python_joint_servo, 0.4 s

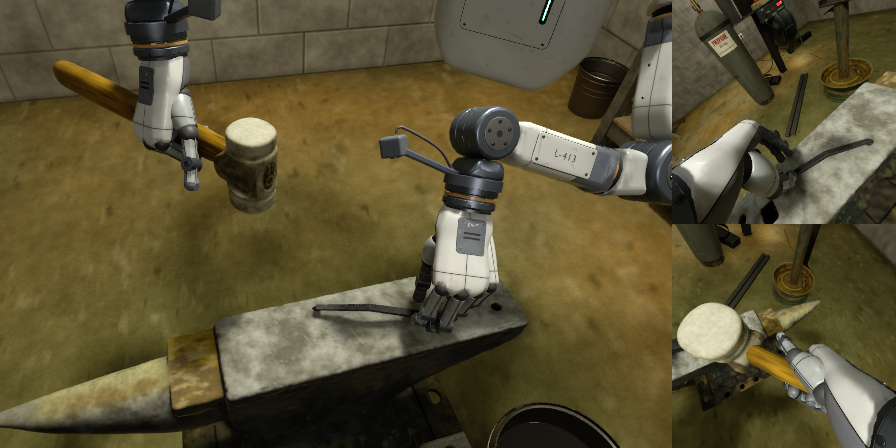R joints 56 53 -43 84 76 -88 37, 478 -250 147, -39 36 -85, 89 -9 -45, 0, tips 64 97 78, 21 32 76, 5 29 63, -12 29 57, -27 33 62. L joints 33 17 -52 103 3 -95 83, 473 52 41, 7 -16 -98, -87 -49 2, 19, tips 15 -30 124, 24 -64 126, 6 -64 125, -10 -40 66, -22 -39 59. Torso joints 484. Camera 850 93 539, -64 -29 -71, -47 88 6
right.servo_j([0.980, 0.924, -0.752, 1.468, 1.325, -1.544, 0.641])
right.gripper.move(0.000)
right.move_thumb(0.064, 0.097, 0.078)
right.move_index(0.021, 0.032, 0.076)
right.move_middle(0.005, 0.029, 0.063)
right.move_ring(-0.012, 0.029, 0.057)
right.move_little(-0.027, 0.033, 0.062)
left.servo_j([0.582, 0.303, -0.908, 1.798, 0.048, -1.662, 1.449])
left.gripper.move(0.019)
left.move_thumb(0.015, -0.030, 0.124)
left.move_index(0.024, -0.064, 0.126)
left.move_middle(0.006, -0.064, 0.125)
left.move_ring(-0.010, -0.040, 0.066)
left.move_little(-0.022, -0.039, 0.059)
torso.move(0.484)

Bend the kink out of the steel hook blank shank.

right.servo_j([0.968, 0.938, -0.733, 1.474, 1.350, -1.526, 0.632])
right.move_thumb(0.064, 0.096, 0.079)
right.move_index(0.022, 0.031, 0.066)
right.move_middle(0.006, 0.033, 0.057)
right.move_ring(-0.012, 0.032, 0.051)
right.move_little(-0.027, 0.034, 0.059)
left.servo_j([0.565, 0.323, -0.885, 1.769, 0.129, -1.597, 1.411])
left.move_ring(-0.010, -0.040, 0.065)
